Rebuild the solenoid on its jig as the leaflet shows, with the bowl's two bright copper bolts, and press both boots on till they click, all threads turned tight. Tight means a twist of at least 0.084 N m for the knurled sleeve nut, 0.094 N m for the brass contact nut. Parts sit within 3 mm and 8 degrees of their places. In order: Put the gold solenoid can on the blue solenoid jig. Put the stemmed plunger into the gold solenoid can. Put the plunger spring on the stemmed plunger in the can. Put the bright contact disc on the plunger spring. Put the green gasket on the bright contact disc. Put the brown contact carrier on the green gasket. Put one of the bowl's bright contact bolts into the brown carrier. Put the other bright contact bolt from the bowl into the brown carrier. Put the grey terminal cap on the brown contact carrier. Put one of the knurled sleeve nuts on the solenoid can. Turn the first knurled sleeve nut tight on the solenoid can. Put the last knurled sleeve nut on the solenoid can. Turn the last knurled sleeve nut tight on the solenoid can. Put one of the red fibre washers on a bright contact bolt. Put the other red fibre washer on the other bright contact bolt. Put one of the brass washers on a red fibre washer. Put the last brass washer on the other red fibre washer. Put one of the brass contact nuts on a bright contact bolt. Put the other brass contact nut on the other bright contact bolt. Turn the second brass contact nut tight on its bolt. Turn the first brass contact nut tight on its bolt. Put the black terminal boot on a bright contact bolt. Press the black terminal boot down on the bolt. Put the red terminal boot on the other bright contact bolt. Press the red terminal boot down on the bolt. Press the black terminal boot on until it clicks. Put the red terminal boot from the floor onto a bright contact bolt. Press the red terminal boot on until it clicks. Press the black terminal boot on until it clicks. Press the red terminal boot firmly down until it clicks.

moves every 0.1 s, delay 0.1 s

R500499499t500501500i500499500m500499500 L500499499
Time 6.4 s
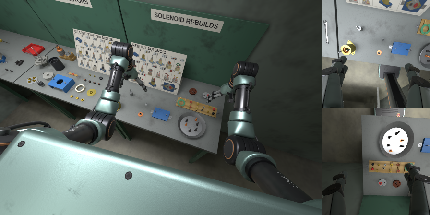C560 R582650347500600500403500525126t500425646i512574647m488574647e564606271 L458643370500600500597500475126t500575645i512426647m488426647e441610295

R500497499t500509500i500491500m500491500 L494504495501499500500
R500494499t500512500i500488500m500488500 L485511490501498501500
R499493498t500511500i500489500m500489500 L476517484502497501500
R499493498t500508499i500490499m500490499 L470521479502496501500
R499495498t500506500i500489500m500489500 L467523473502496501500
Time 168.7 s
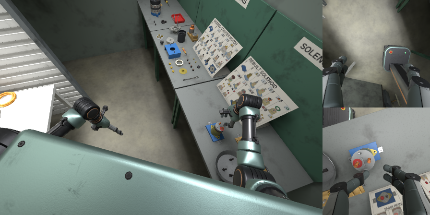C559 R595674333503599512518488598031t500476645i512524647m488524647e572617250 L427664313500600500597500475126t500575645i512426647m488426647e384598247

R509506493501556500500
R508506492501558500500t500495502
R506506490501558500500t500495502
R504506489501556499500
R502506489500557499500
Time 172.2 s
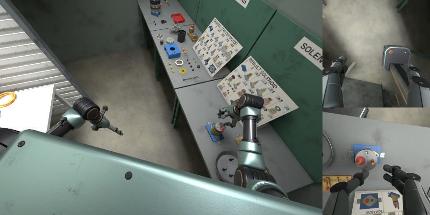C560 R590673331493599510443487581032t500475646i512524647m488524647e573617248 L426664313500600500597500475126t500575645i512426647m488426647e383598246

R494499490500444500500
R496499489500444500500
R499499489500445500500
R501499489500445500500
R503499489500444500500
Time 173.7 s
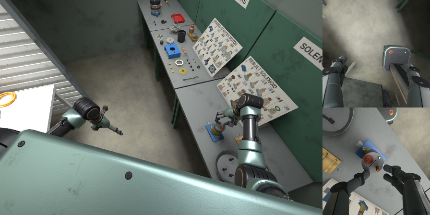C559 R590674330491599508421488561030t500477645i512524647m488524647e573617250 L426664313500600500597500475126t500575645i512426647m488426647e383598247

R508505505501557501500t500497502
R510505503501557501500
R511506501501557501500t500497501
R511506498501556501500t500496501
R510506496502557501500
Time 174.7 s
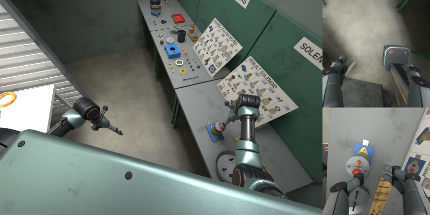C559 R599674330511599506588488547031t500476645i512524647m488524647e571617250 L426664313500600500597500475126t500575645i512426647m488426647e383598247

R501506488500557499500
R499506488500557499500t500495502
R497505488500558499500
R495506490500557500500
R493506491500556500500t500494502
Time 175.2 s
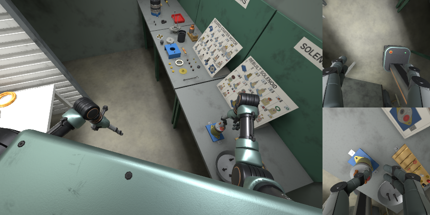C559 R598674323510599492577488437030t500477645i512524647m488524647e572617252 L426664313500600500597500475126t500575645i512426647m488426647e383598247

R495502493499542499500
R498497495499520499500t500493502
R499496497
R500497498
R500498498t500503499
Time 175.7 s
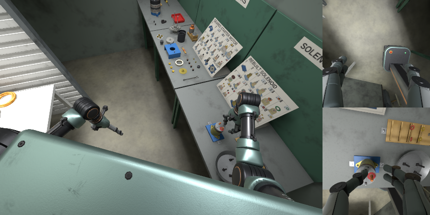C560 R596673321505599488539487409036t500471647i512524647m488524647e571617251 L426664313500600500597500475126t500575645i512426647m488426647e383598246

Rt500504499
Rt500504499
R503499501500486500500
R506499504500463501500
R508499506500449500500
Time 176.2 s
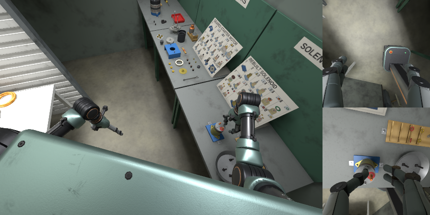C560 R597673322507599489553487416032t500475646i512524647m488524647e571617251 L426664313500600500597500475126t500575645i512426647m488426647e383598246

R507499507500446500500
R504500508500445500500
R503499509500444500500
R501499509500444500500
R499499509501444500500
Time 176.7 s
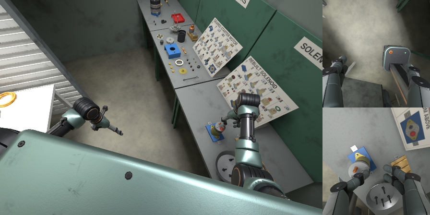C560 R599673327513599500599487504032t500475646i512524647m488524647e571617250 L426664313500600500597500475126t500575645i512426647m488426647e383598246

R497500508501445500500
R494500507500444500500
R493499506500445500500
R492499504500445500500
R490499502500445500500
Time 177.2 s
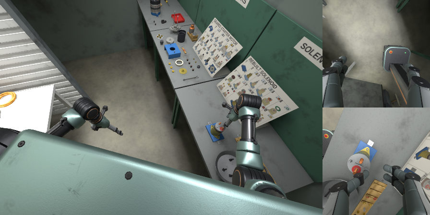C560 R597673331507599510555487583032t500475646i512524647m488524647e571618248 L426664313500600500597500475126t500575645i512426647m488426647e383598246

R489499500501444500500
R490499499501444500500
R491500496500444500500
R492499494500445500500
R493499492500444500500
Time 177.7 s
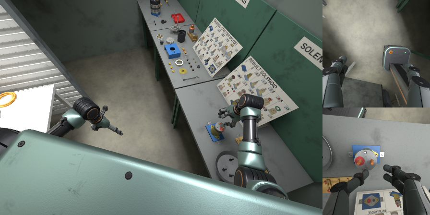C560 R590673331493599511447487584032t500475646i512524647m488524647e573617248 L426664313500600500597500475126t500575645i512426647m488426647e383598246

R494499491500444500500
R496500490500444500500
R498499489500444500500
R500499488500444500500
R502499489500444500500
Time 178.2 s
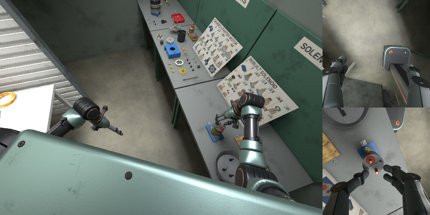C560 R588673326487599499401487494032t500475646i512524647m488524647e573617250 L426664313500600500597500475126t500575645i512426647m488426647e383598246

R503502491500457500500
R502507495500479500500
R500508500500508500500
R497506505500535500500
R496505508500551501500
